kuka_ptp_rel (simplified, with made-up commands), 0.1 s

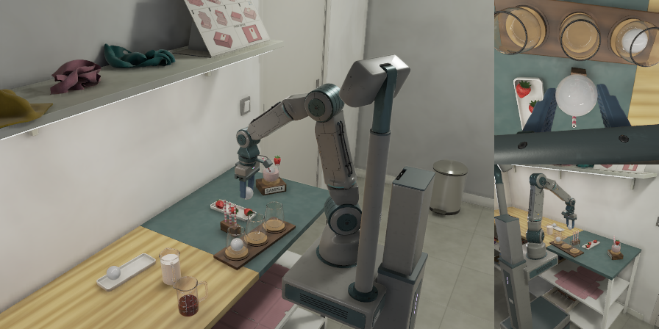R joints -33 7 -38 122 7 50 -12, 449 -10 208, 5 1 -100, -6 100 1, 47. Torso joints 529. Base. Camera -399 1248 1015, 51 -76 -42, -84 -55 -2

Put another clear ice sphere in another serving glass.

PTP_REL {A1 1.96, A2 -0.08, A3 -1.06, A4 1.80, A5 -0.07, A6 -1.14, A7 -1.86}
GRIP(42.9)
